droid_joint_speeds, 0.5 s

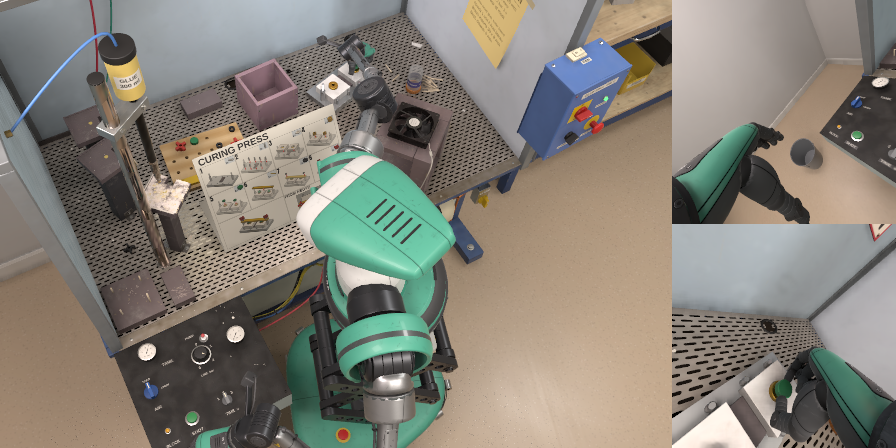R joints 105 120 -129 39 80 -40 58, -119 -893 57, -2 -1 -100, -51 -86 2, 11, tips 17 28 106, 18 64 108, 6 45 63, -10 43 56, -22 42 51. L joints 12 54 18 137 56 -99 29, 410 314 254, 0 0 -100, -100 0 0, 96, tips 15 12 123, 21 -106 124, 4 -106 125, -13 -107 122, -28 -104 102. Torso joints 245. Base. Camera 279 691 1758, -12 -50 -86, -99 17 4

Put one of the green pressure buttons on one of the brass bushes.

[0.07, -0.01, -0.05, -0.05, 0.00, 0.01, -0.02, 0.88, 0.000, -0.013, 0.005, -0.003, 0.018, 0.007, 0.000, 0.000, 0.000, 0.000, 0.000, 0.000, 0.000, 0.000, 0.000, 0.00, 0.00, 0.00, 0.00, 0.00, 0.00, 0.00, 0.00, 0.000, 0.000, 0.000, 0.000, 0.000, 0.000, 0.000, 0.000, 0.000, 0.000, 0.000, 0.000, 0.000, 0.000, 0.000, 0.000, 0.000, 0.000, 0.000]
